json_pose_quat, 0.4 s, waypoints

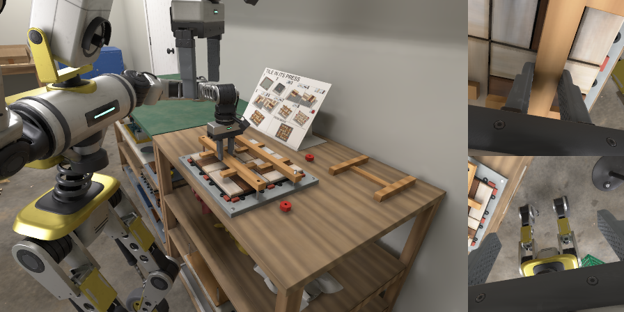R 394 -86 1258, 0 0 -100, 0 -100 0, 110. L 340 263 933, 0 0 -100, -70 -72 0, 27. Base. Camera 556 -538 1364, -20 86 -46, 97 23 2
{"right": {"position": [0.394, -0.086, 1.258], "rotation": [0.000, -1.000, 0.001, 0.000], "gripper": 0.110}, "left": {"position": [0.340, 0.263, 0.933], "rotation": [0.002, -0.927, 0.376, -0.002], "gripper": 0.027}, "base": [0.000, 0.000, 0.000]}

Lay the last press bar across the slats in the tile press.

{"left": {"position": [0.340, 0.263, 0.925], "gripper": 0.018}}
